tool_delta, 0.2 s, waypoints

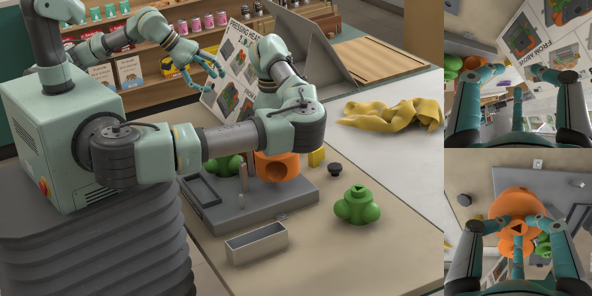R 41 800 1465, -1 100 0, -100 -1 7, 28, tips 0 -22 145, 18 12 145, -20 12 145. L -111 740 1778, 65 76 -2, -4 6 100, 51, tips 0 33 146, 29 -17 147, -29 -17 147. Base. Camera 950, -6 48 88, 99 12 0

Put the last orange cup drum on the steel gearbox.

R500501529500500500486t499530482i463478470m538479469 L500500499500501501501t500500500i500500500m500500500 B500500500
